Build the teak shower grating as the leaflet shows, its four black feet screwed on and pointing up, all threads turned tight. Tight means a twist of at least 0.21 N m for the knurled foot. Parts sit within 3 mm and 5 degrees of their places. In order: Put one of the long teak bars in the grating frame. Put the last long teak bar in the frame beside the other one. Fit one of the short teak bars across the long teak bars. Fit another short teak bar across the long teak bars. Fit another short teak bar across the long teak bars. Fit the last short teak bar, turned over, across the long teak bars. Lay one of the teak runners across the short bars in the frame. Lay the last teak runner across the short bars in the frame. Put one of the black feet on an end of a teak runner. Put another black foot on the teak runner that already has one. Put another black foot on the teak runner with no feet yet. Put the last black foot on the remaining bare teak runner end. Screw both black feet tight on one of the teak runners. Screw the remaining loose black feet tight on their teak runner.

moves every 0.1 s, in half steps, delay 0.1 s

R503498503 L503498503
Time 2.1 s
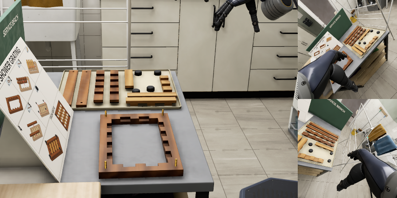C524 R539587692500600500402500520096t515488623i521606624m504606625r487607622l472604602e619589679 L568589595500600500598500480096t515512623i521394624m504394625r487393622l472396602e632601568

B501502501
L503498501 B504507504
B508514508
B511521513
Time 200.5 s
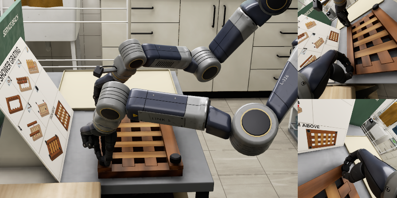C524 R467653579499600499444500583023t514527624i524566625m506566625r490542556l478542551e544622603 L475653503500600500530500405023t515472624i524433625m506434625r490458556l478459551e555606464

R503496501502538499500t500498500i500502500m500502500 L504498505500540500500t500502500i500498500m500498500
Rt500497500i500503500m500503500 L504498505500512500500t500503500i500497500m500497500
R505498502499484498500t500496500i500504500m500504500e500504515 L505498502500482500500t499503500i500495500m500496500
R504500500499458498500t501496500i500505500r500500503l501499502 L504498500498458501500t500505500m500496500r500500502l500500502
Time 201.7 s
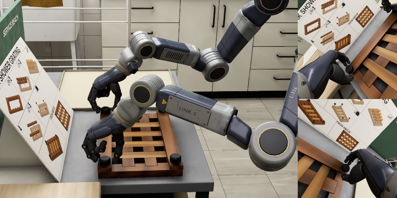C524 R468653579500600501402500478036t515521624i524572625m506572625r490540565l479539558e556629623 L476653504500600500600500493036t515479624i524428625m506428625r490459564l479461559e569620464

R501498502499398498500 L502498499500396500500r500500502e461504551
R502500504497396499500 L500498500497396499500
R502500504498396501500 L500500500497396499500r500501501
R501498502500398500500 L502500499499394498500r500501501
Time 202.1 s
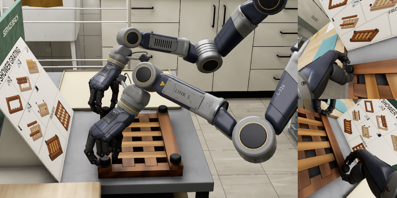C524 R468653579500600501446500416036t515521624i524572625m506573625r490540566l478539560e549622629 L476653504500600500576500565036t515479624i524428625m506428625r490459566l479461559e560620477

R502498499499404498500t500501500i500499500 L504500498499402498500t500498500e436466568
R502496499497420499500t501505500i500497500m500498500r500500499l500500499 L504498500499420498500t501494499i500502500m500502500r500500499
R504496498498444501500t501500500i500499500m500500501r499500500l501500500 L504498500499444498500t500499500i500500501m501500500r500499500
R506496498500474500500t500504500i500498500m500498500r500500499l501500500 L504498500500474500500t500495500i500502500m500502500r500500499
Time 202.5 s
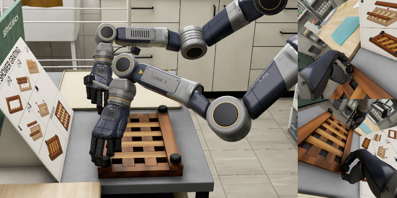C524 R467653579500600500502500400032t515524624i524570625m506572625r490540566l479539559e537610626 L476653504500600500526500597031t515475624i524428626m506429625r490460566l479461559e549614489

R504498498500494500500t499500500i500499500m500499500r500500501 Lt500501500i500501500m500501500r500500501
Rt500505499i500497499m500498499r500500499 Li500502499
Rt500499500i500501500m500499500r500500501 L504500498499500498500t500502500i500501500
Ri500501500 L502500499
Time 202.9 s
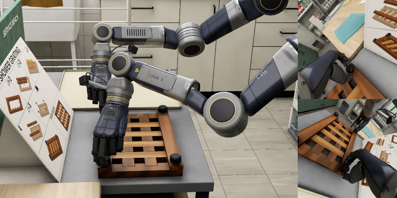C524 R468653579500600500505500400029t515526624i524568625m506570625r490540566l479539559e536609626 L476653504500600500523500597031t515476624i524430625m506430625r490460566l479461559e549614490

Rt500498501 L500498500500500500500
R504498500t500503500i500496500m500495500 L502498499t500496500i500505500m500505500
R504498500t500504500
Rt500505500i500496500m500496500 L504500500500502500500t500496500i500504500m500505500
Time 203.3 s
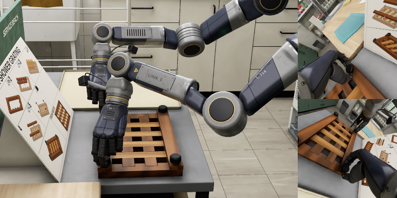C524 R468653579500600500504500400026t515526624i524567625m506567625r490540566l479539559e536609626 L476653504500600500523500597025t515474624i524433626m506433625r490460566l479461559e549613490

R502498499500502500500t500503500i500501500m500500499r500500499 L503500501i500502499m500500499r500500499
R502500499500512500500t501507498i499499499m500498498r500500497l500501498 L503500501500512500500t500494499i499504499m500502499r500500498l500500499
R504500498500532500500t501510497i499497499m500497498l500500497 L503500501500532500500t501490497i499506498m500504498r500500497l501500497
R504498498501556502500r500500497l501500497 L502500499500556500500t500493498i499505499m500504499r500500497
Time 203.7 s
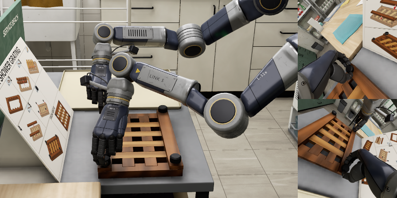C524 R467653579500600500493500400024t515527624i523566625m506566624r490540564l479539558e539612627 L476653504500600500534500594023t515472624i524433625m506434625r490460564l479461558e551615488

R504498498501580502500t501510497m500497499r500500497l501500498 L502498499500580500500t500496499i499504499m500503499r500500497l501499497e546524439
R504498498500596500500i500496499m500496499r500500497l501501498 L504498498501596502500m500502499r500500497
R504498498500602500500r500500497l500500498 L504500498502602499500i500504499r500500497l500500498
R503498497500602500500r500500497l500500498 L503500501500604500500t500494498r500500497l500500498e552510439
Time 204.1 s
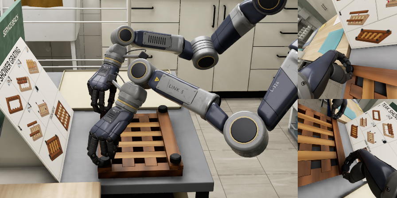C524 R468653579500600500432500427023t514528624i524566625m507566624r490540561l479540555e552624629 L476653504501600500586500552023t516472624i523433625m506434625r490460561l479460555e562621474

R501498497500602500500 L503500501500604500500t500493498i500505499m500503499l500500498
R502498499500600500500t503510498i499496499m499495499r500501498l500501498e511518469 L503498501500602500500t500495499i499504499r500499497l500499498
R502498499500598500500 L503498501501598502500l500499498
R502498499502596499500 L503498501503594501500t500494499
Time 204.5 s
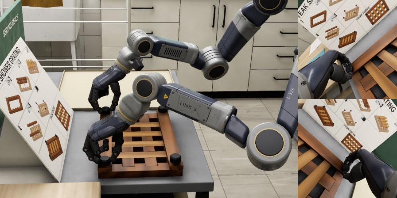C524 R468653579500600499400500493023t514528624i524566625m506566625r490540558l479540552e556629622 L476653504500600499598500478023t515472624i523434625m506434624r490459557l479459552e569619463

R502496499502594499500r499501498l500501499 L503498501502594499500r499499499l500499499
R502498499503594501500 L503498501500594500500t501493498
R503498501502594499500 L503498501500596500500t501491498i500505499m500504499r500499499
R501496502502596499500t502508498m500496499r500501499e445456436 L503498503500596500500t500493498i500504499m500503499
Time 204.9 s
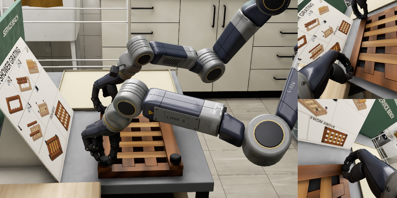C524 R468653579500600499420500559023t515528624i524566625m506566625r490541556l478541551e549626611 L476653503500600499560499420023t516472624i524434625m506434624r490458556l478458551e562611460

R503496501502584499500t501503500i500498500m500498500r500501500 L503498503503584501500t500497500i500502500m500501500
R503496501502566499500t499500500i500501500m500501500r500500501 L503498503503566501500t500501500i499500500m500499500
R503496501500538500500t500499500i500502500m500502500r500499500 L504496505500540500500t500502500i499498500m500498500
R503498501500512500500t500497500i500503500m500503500 L503496503498512501500t500503500i500497500m500497500r500501500
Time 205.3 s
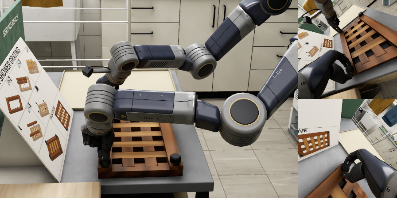C524 R467653579500600500457500590026t514526624i524568625m506568625r490541557l478541551e541619601 L476653504500600500515500401026t516474624i523433625m506433625r490458556l478458551e552603466

R503498503500482500500t501496500i500504500m500504500 L504498500498482501500t499503500i500496500m500496500
R503498501500456500500i500502500m500503500 L504500500500458500500i500497500m500498500e533522475
R503500501499432498500i500502500m500502500r500499502l500499504 L503500501500432500500t500502500i500498500m500498500r499500503l500501501
R503500501499414498500t500498500r500499506l500499503e536532561 L503500501500412500500t500502500r500501503l501502505
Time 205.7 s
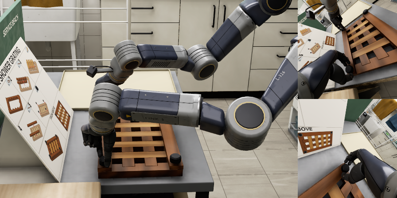C524 R467653579500600500433500574033t515523624i524571625m506571625r490540557l478541552e545623607 L476653503501600500543499410033t515477624i523429625m506429625r490459557l478459551e559607461

R503500503500406500500r500500505l501497504 L503498503501406502500i500499500r500501507l500501504e557554496
R503500503500406500500i500501500m501501500r500500503l501498503 L502496504501406502500l500501502
R503500501500406500500r500500502l501499503 L501498502500404500500r500500504l500500502
R503498501498404501500r500500502 L501500502500404500500m500499501r500500502
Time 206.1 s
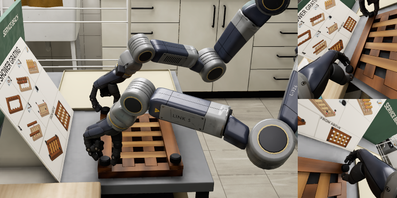C524 R468653579501600500401501512036t515521624i524572625m506572625r490540563l479538557e554629619 L476653504500600500592500460035t515478624i523428625m506428625r490460564l478460556e569618462

R503500501498402501500r500500502l500500502e509494546 L501500502500402500500r500500502
R501500502500400500500r500500502 L501498502499398498500l500500502
R499498503500400500500r500500502 L500498500499396498500
R501498502498398501500l500501501 L502500499497396499500
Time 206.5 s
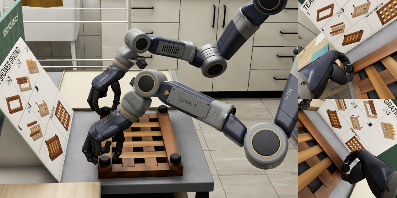C524 R468653579500600501419501441036t515521624i524572625m507572625r490540565l479538559e553626628 L476653504500600501594500533035t515478624i523428625m506427626r490460566l478460558e566622471

R501500502497398499500 L503502501497396499500l501500501
R501498502499398498500 L503500501497396499500e434470569
R502496499500406500500t501502500m500499500 L503498501499404498500t500498500i500501500m500502499l501501501
R504496498498422501500t501506499i499498500m500497499r500500499l501500499 L504498498500422500500t500494499i500503499m500504499r500500499l500501500
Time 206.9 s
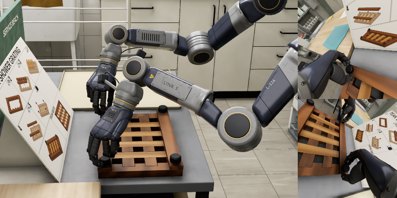C524 R467653579500600501481501402035t515522624i524572625m507572625r490540566l478539560e541614629 L475653504500600500546500589035t515478624i523428625m506428625r490460566l479461559e553617486

R504496498498448501500t500501500i499500500m500499500r500501500l501500500 L504500500499448498500t500499500i500501500m500501500r500500501l500500501
R504496498500476500500t500504500i500498500m500498500r500500499l500500499 L504498500499476498500t500496500i500502500m500502500r500500499l500500499
Rt500499500i501500500m499500500r500500501l500500501 Lt500501500i500499500m501500500r500500501l500500501
Rt500505499i500498500m500498499r500500499l500500499 Lt500501500i500501500m500501500
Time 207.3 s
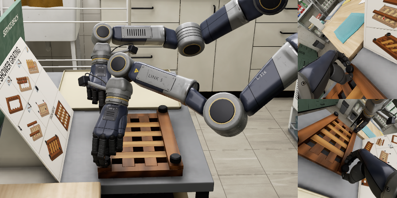C524 R467653579500600500505500400030t515525624i524571625m506570625r490540565l479539559e536609626 L476653504500600500523500597029t515474624i523430625m506430625r490460566l479461559e549614491

Rt500499500i500499500m500500501r500500501l500500501 Lm500499500l500500501
Ri500496500m500496500 Lt500497500i500504500m500504500
R502500499i500496500m500496500 Li500504500
R502500499500502500500i500496500m500496500 L502500499500502500500i500504500m500505500
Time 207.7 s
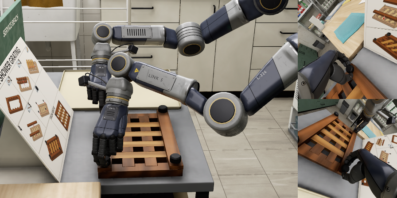C524 R467653579500600500505500400027t515524624i524567625m506567625r490540566l478539560e536609626 L476653504500600500523500597026t515473624i523432625m507433625r490460567l479461560e549614491

Rt500502500i500501500m500499500 Lt500501500i500501500m499500500
R504498500500514500500t501507499i500499500m500498499r500500498l500500498 L504498500500512500500t500496499i500501499m500501499r500500498l500500499
R503498501500534500500t501511498i499497499m500496498r500500497l501500497 L504498500500534500500t501491498i500503499m500503498r500500497l501500497
R503498501500558500500t501509498m500497499r500500497 L502500499501558502500t501490498i499505499m500505498r500500497e533522454
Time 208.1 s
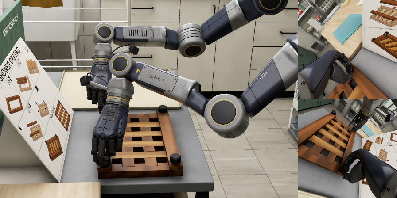C524 R467653579500600500492500400024t515527624i524566625m506565625r490540565l479539558e539612628 L476653504501600500535500594024t515472624i524433625m506433625r490460565l479461559e551616489

R504498498501582502500t501508498i499496499m500495499r500500497l501501497 L502500499501582502500i499506499r500500497l501499497
R504498498501596502500r500500497 L504498498500598500500m500505499r500500497
R504498498500600500500t502509498i500495499r500500497l500500498 L504500498500602500500r500500497l500500498e557520435
R504498498500602500500t502510498m499494498r500500497l500500498 L502500499500604500500t499492498r500500497l500500498
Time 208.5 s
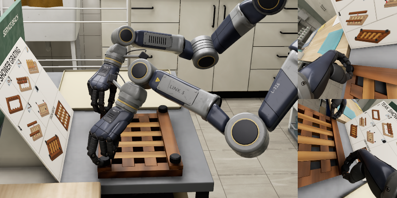C524 R468653579500600500431500427023t514527624i523566625m507565625r490540561l479540555e552624630 L476653504500600500586500550023t516471624i523433625m506434625r490460561l479460555e563622475

R503498497500602500500l500500498 L503500501500604500500r500500497l500500498
R503498497500600500500r500501497l500501498 L503500501500602500500
R501498497500598500500e493504462 L503500501500600500500r500499498l500499498e511474454
R502498499502598499500 L504500500502598499500
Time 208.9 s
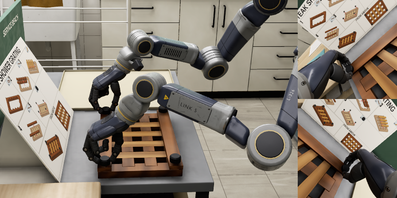C524 R468653579500600499400500494023t514527624i524565625m506565625r491541558l479541553e556629623 L476653504500600499597500476023t515472624i523434625m506434625r491460558l479460553e569620464

R502498499502596499500t503510498r499501499l500501498 L504500500502596499500
R502498499503594501500 L503498501502596499500t501491498r499499499l500499499
R502498499502596499500 L503498501500598500500
R502498499502596499500t502507498i499497499m500496498 L503500501500598500500t501494499i500503499m500503499r500499499
